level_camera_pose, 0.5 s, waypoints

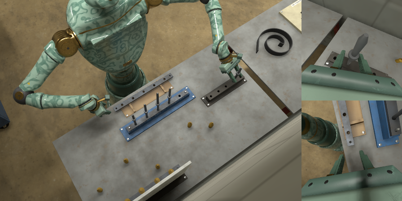R -302 1304 483, 29 94 19, 55 0 -84, 47. L 432 1291 652, 54 65 -54, -70 0 -71, 40. Base. Camera 1394, -4 93 37, 100 4 0
R425826371529594519555500416047 L608823413554565446430500429040 B500500500

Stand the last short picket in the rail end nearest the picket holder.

L608822414555564447430501428000
